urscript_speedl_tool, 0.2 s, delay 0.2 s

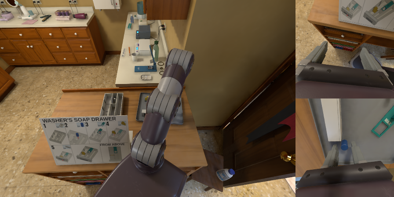R 162 740 482, 1 100 0, -7 0 100, 38. L -434 649 -24, -15 75 64, 99 11 10, 94. Base. Head -57 51. Camera 786, 0 78 63, 100 0 0

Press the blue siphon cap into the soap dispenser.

speedl(in_tool([-0.003, 0.002, 0.002, 0.00, 0.00, 0.00]), a=5) # right
rq_move(151) # right
speedl(in_tool([0.000, 0.000, 0.000, 0.00, 0.00, 0.00]), a=5) # left
rq_move(0) # left
set_base([0.000, 0.000, 0.00])
set_head([0.00, 0.00])
